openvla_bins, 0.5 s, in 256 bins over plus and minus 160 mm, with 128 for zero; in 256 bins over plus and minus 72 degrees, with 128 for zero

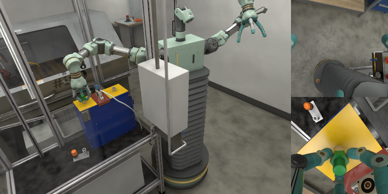R -386 8 1223, 9 84 54, 59 -48 65, 29, tips 0 -22 148, 20 11 147, -20 11 148. L 638 -367 1184, 11 99 -6, -41 -1 -91, 142, tips 0 82 147, 71 -41 147, -71 -41 147. Base. Camera 1001, -9 -84 -53

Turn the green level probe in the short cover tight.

128 129 129 130 148 141 18 128 147 116 104 114 111 152 114 110 128 128 128 128 128 128 255 128 128 128 128 128 128 128 128 128 128 128 128
